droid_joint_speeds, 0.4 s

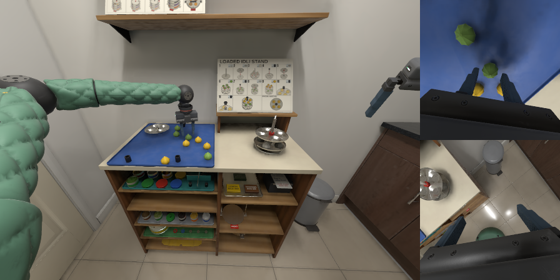R joints 139 69 -104 126 -76 99 -110, 571 -360 281, 33 -9 -94, -26 -97 0, 110. L joints 115 50 -114 99 105 -83 -105, 801 304 46, 0 0 -100, 49 -87 0, 47. Torso joints 452. Base. Camera 148 20 397, 85 20 -49, 23 -97 0

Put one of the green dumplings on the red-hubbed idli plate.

[0.00, 0.00, 0.00, 0.00, 0.00, 0.00, 0.00, 0.00, -0.06, 0.01, -0.02, 0.01, -0.04, 0.07, 0.25, 0.57, 0.000, 0.000, 0.000, 0.000]
